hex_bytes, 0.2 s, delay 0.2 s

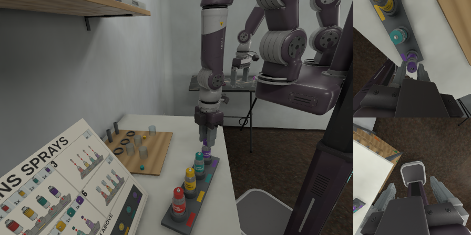R 336 265 975, 0 100 0, 80 0 60, 94. L 98 359 540, -1 100 0, -51 0 86, 32. Base. Camera 1284, -1 44 90, 100 3 0

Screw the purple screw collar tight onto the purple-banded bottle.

80080080080080080000080180080180980F28AA9A800800800
